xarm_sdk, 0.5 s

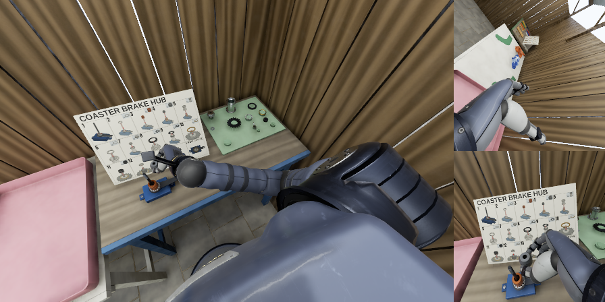R 488 -27 1023, 40 58 -71, 83 -56 1, 15, tips 16 25 124, 17 65 126, 7 45 63, -10 43 56, -22 42 51. L 477 443 1338, 100 1 7, -2 -92 40, 96, tips 15 12 123, 21 -106 124, 4 -106 125, -13 -107 122, -28 -104 102. Base. Head -36 55. Camera 109 -43 1518, 47 -34 -82, -59 -80 0
right.set_servo_cartesian([488.2, -27.3, 1022.7, 179.0, -44.7, 57.0])
right.set_gripper_position(129)
right.move_thumb(15.9, 25.2, 124.1)
right.move_index(16.6, 64.6, 125.8)
right.move_middle(6.6, 44.9, 63.0)
right.move_ring(-10.3, 43.2, 56.1)
right.move_little(-22.0, 42.2, 50.8)
left.set_servo_cartesian([476.6, 443.3, 1338.4, 80.3, -66.1, 99.4])
left.set_gripper_position(850)
left.move_thumb(15.0, 12.0, 123.1)
left.move_index(21.1, -105.7, 124.2)
left.move_middle(4.0, -106.2, 125.3)
left.move_ring(-12.6, -106.9, 121.5)
left.move_little(-28.2, -104.4, 102.2)
base.move(0.0, 0.0, 0.0)
head.move(-36.4, 54.6)

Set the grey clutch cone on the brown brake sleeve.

right.set_servo_cartesian([497.6, 20.3, 1022.7, 178.9, -45.1, 58.4])
right.set_gripper_position(0)
right.move_thumb(18.5, 46.4, 117.9)
right.move_index(19.0, 43.2, 118.3)
right.move_middle(6.6, 45.0, 63.1)
right.move_ring(-10.4, 43.4, 56.1)
right.move_little(-21.6, 42.2, 50.7)
left.set_servo_cartesian([476.4, 443.6, 1338.5, 80.1, -66.1, 99.5])
head.move(-36.3, 54.6)
